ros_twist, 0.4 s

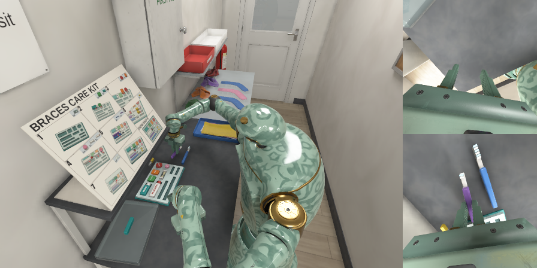R 477 -367 51, 0 0 -100, -88 48 0, 12. L 409 169 124, -2 -2 -100, -88 -47 2, 50. Base. Camera 400 583 887, -6 -80 -60, -100 7 0

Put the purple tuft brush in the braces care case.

right_twist: {linear: {x: -0.026, y: 0.175, z: -0.002}, angular: {x: 0.00, y: 0.01, z: 0.28}}
right_gripper: {position: 0.010}
left_twist: {linear: {x: 0.000, y: 0.000, z: 0.000}, angular: {x: 0.00, y: 0.00, z: 0.00}}
left_gripper: {position: 0.050}
cmd_vel: {linear: {x: 0.000, y: 0.000}, angular: {z: 0.000}}
